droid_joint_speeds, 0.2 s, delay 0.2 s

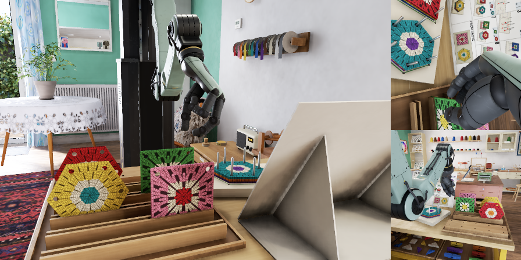R joints 15 11 115 5 -96 -53, 571 -127 170, 0 -43 -90, 83 50 -24, 18, tips 19 38 149, 31 74 150, 8 75 150, -13 49 80. Torso joints 701. Camera 1164 -453 304, -85 48 -20, 49 87 2

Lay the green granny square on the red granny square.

[0.38, 0.10, -0.27, 0.21, 0.33, 1.13, 0.85, 0.000, 0.000, 0.000, 0.000, 0.000, 0.000, 0.000, 0.000, 0.000, 0.000, 0.000, 0.000, 0.000]
